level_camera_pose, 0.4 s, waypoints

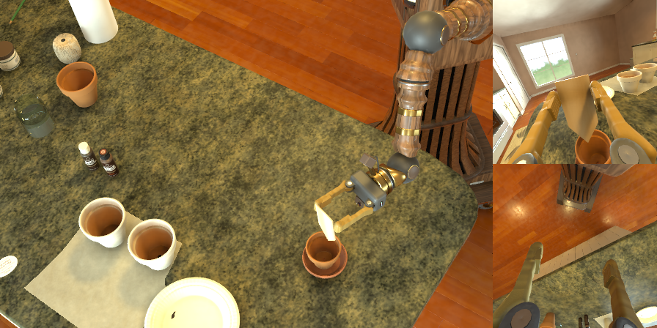R 96 1208 1380, 0 100 0, 17 0 -99, 100. L 45 1284 716, -81 -9 -58, -58 1 81, 51. Camera 2404, -9 83 55, 99 11 0
R524802595500600500517500401100 L511821429419491442442501581051

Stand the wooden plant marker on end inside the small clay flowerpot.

L509831429421485441440500580044
